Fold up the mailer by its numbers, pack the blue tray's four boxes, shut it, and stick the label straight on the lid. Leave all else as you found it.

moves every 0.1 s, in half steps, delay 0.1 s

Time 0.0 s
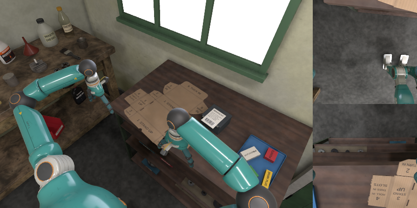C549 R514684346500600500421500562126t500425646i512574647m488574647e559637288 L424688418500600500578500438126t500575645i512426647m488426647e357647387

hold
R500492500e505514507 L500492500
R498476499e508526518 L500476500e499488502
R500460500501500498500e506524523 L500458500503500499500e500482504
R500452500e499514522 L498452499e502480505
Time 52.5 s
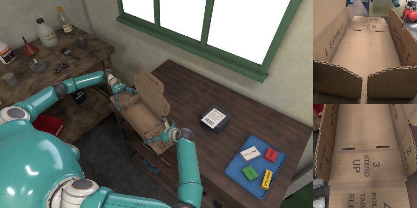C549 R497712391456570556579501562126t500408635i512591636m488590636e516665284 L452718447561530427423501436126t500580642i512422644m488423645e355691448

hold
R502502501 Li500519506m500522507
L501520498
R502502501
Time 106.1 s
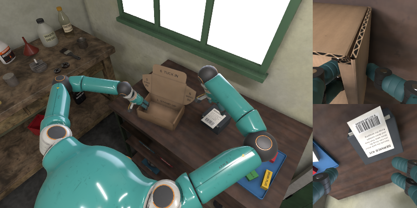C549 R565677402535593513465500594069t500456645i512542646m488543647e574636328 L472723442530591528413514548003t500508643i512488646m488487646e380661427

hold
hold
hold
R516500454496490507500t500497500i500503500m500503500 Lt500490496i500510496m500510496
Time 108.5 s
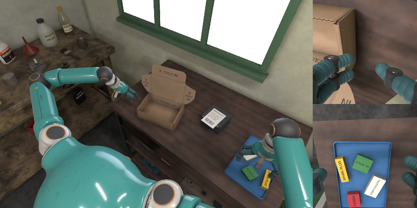C549 R586678330500600500423500564099t500441646i512557647m488557647e572634258 L457701441536591521414524544027t500523645i512478647m488478647e361649419

hold
L499502502
hold
hold
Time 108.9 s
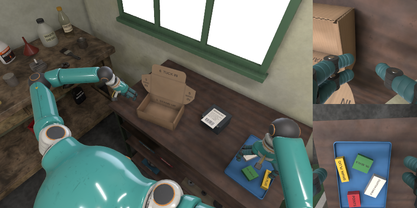C549 R586678330500600500423500564099t500441646i512557647m488557647e572634258 L456701441536591521414524544027t500523645i512478647m488478647e361649419

hold
R508516506501512498500t500505500i500499500m500499500
R516530513502526496500t500509500i500495500m500496500
R518536517503530495500t500505500
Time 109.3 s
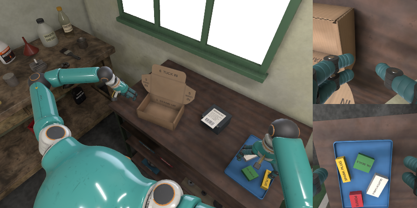C549 R588681331501600501428500569096t500444646i512557647m488557647e572634258 L456701441536591521414524544027t500523645i512478647m488478647e361649419

R518536517505528496500t500502500i500495500m500496500
R517536516505528496500i500495500m500495500
R519534515503530495500t500504500i500495500
R519536515503528495500t500502500i500495500m500495500
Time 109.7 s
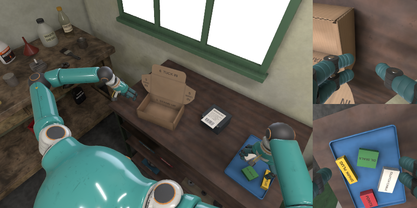C549 R592689335505600502445501583086t500448646i512551647m488552647e573634260 L456701441536591521414524544027t500523645i512478647m488478647e361649419

R519544515504526497500t500502500i500495500m500495500
R517558516504520497500t500502500i500496500m500495500
R515566515502512496500t500503500i500497500m500496500
R510546507t500503500
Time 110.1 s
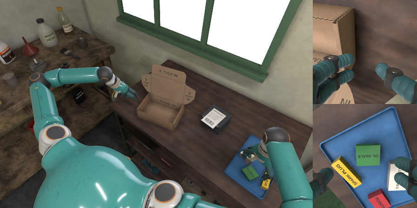C549 R596700338508600503460500592078t500451646i512545647m488546647e575635263 L456701441536591521414524544027t500523645i512478647m488478647e361649419

Rt500503500
Rt500503500i500496500m500497500
Rt500502500i500499500m500499500
Rt500504500i500497500m500496500
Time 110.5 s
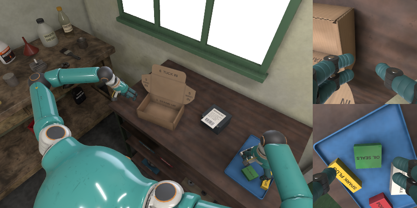C549 R597704339508600503461500592072t500454646i512543647m488544647e576635265 L456701441536591521414524544027t500523645i512478647m488478647e361649419

Rt500501500i500501500m500501500 L500500500
R499500502t500499500m500501500
R499498502i500502500
Rt500499500
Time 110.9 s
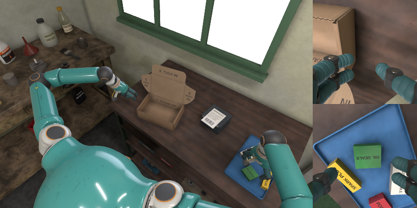C549 R597704339508600503461500592071t500455646i512543647m488543647e576635265 L456701441536591521414524544027t500523645i512478647m488478647e361649419

hold
hold
R511536506
R520572509
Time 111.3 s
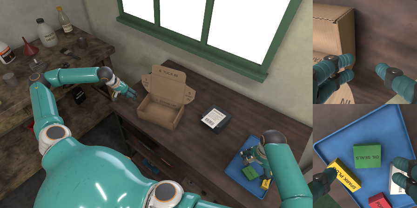C549 R597704339509600504461500592072t500455646i512544647m488544647e576635265 L456701441536591521414524544027t500523645i512478647m488478647e361649419

R517572507
R509556505
R503546504
R500540500
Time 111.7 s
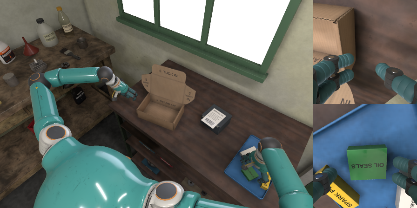C549 R600719341508600503461500592072t500455646i512544647m488544647e578638269 L456701441536591521414524544027t500523645i512478647m488478647e361649419

R500524500
hold
hold
Rt500504500i500496500m500496500
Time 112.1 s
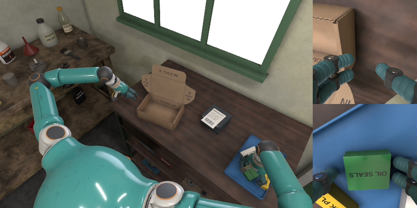C549 R600723341508600503461500592072t500455646i512544646m488544647e579639270 L456701441536591521414524544027t500523645i512478647m488478647e361649419

Rt500512500i500488500m500488500
Rt500512500m500488500
Rt500501500i500499500m500499500
Rt500505499i500496500m500496499
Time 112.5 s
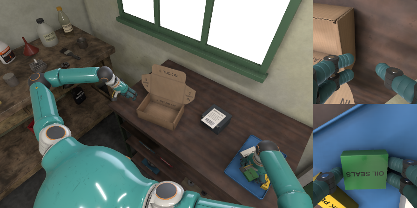C549 R600723341508600504461500592053t500465646i512535646m488534647e579639270 L456701441536591521414524544027t500523645i512478647m488478647e361649419

Rt500508498i500494499m500494499
Rt500510498i500492499m500492499
Ri500492499m500492499
Rt500508499
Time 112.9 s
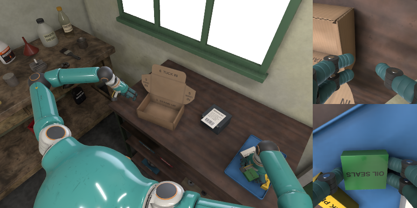C549 R600723341508600503461500592050t500466645i512534646m488534646e579639270 L456701441536591521414524544027t500523645i512478647m488478647e361649419

hold
Rt500509499
R500496500
R499470502
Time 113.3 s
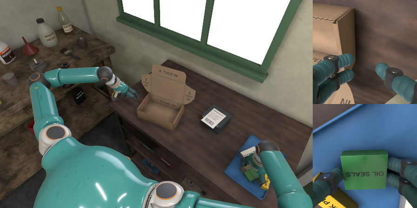C549 R600723341508600503461500592050t500466645i512534646m488533646e579639270 L456701441536591521414524544027t500523645i512478647m488478647e361649419

R494442506500498500500
R482428517500492500500
R470426531499488502500
R456428549500482500500
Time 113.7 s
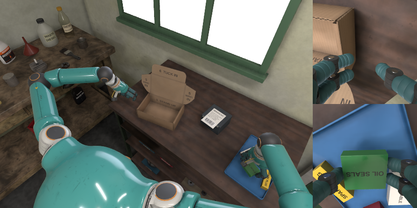C549 R597710343508600504457500590050t500466645i512534646m488533646e578638269 L456701441536591521414524544027t500523645i512478647m488478647e361649419

R444436563500478500500
R436458573500476500500
R429480578500474500500e517508575
R424494582499474502500e515508583
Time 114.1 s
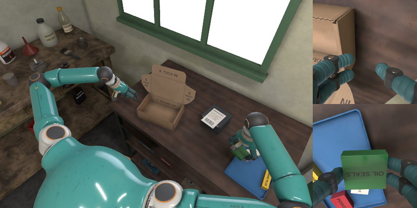C549 R584699358507600505443500582050t500466645i512534646m488533646e581639278 L456701441536591521414524544027t500523645i512478647m488478647e361649419

R423498586500474500500e511510590
R423500586500474500500e505514596
R423500584502474501500e498514597
R423500586502472501500e491510597
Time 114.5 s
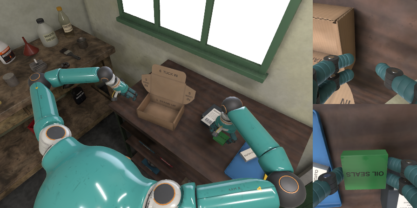C549 R567698376506600506427500569050t500466645i512534646m488533646e583641298 L456702441536591521414524544027t500523645i512478647m488478647e361649419

R423500586502472501500e483506600
R423502586500474500500
R422502583500474500500
R417502578502478501500
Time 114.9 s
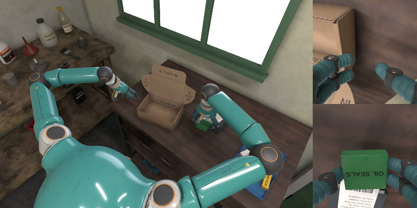C549 R549699395505600507415500552050t500466645i512534646m488533646e579643320 L456701441536591521414524544027t500523645i512478647m488478647e361649419

R414502572502484501500
R407504564500490500500e447498587
R400508555
R398508550
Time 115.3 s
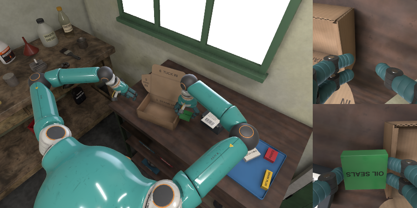C549 R529699410504600507410500543050t500466645i512534646m488533646e568645341 L456701441536591521414524544027t500523645i512478647m488478647e361649419

R397508549502500501500
R397506549
R397508549e420502564
R397508549e414500559
